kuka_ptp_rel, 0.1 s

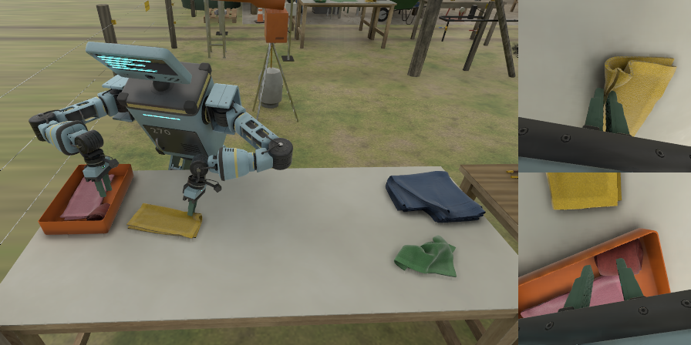R joints 115 33 -83 109 86 -91 -23, 485 -101 128, 8 8 -99, 99 14 9, 34. L joints 98 62 -85 134 63 -73 -18, 416 215 33, 25 -17 -95, 97 0 25, 6. Torso joints 385. Base. Camera 1294 712 931, -79 -20 -58, -25 97 1

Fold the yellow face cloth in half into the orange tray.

R: PTP_REL {A1 -0.54, A2 -1.57, A3 -0.22, A4 1.32, A5 -1.58, A6 0.71, A7 4.18}
L: GRIP(3.5)
